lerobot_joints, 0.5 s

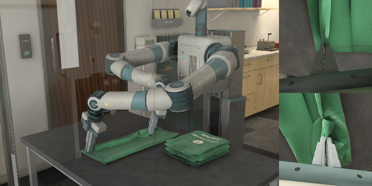R joints 86 -8 -105 108 85 -98 127, 399 68 40, 10 -34 -93, -18 -93 32, 5. L joints 76 28 -85 75 88 -67 -119, 732 102 25, 10 -34 -94, -26 90 -35, 4. Torso joints 665. Base. Camera 1114 1440 610, -42 -88 -23, -90 44 -2
{"right_j1.pos": 85.8, "right_j2.pos": -7.5, "right_j3.pos": -105.2, "right_j4.pos": 108.1, "right_j5.pos": 85.0, "right_j6.pos": -98.1, "right_j7.pos": 126.8, "right_grip.pos": 4, "left_j1.pos": 75.5, "left_j2.pos": 28.0, "left_j3.pos": -84.7, "left_j4.pos": 75.4, "left_j5.pos": 87.8, "left_j6.pos": -66.8, "left_j7.pos": -119.2, "left_grip.pos": 3, "t1.pos": 665.5, "forward.pos": 0.0, "left.pos": 0.0, "turn_left.pos": 0.0}

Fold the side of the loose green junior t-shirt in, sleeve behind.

{"right_j1.pos": 88.8, "right_j2.pos": 1.1, "right_j3.pos": -101.7, "right_j4.pos": 117.2, "right_j5.pos": 85.2, "right_j6.pos": -95.8, "right_j7.pos": 116.5, "right_grip.pos": 5, "left_j1.pos": 78.4, "left_j2.pos": 23.8, "left_j3.pos": -86.5, "left_j4.pos": 72.3, "left_j5.pos": 86.9, "left_j6.pos": -71.7, "left_j7.pos": -116.8, "left_grip.pos": 0, "t1.pos": 665.5, "forward.pos": 0.0, "left.pos": 0.0, "turn_left.pos": 0.0}
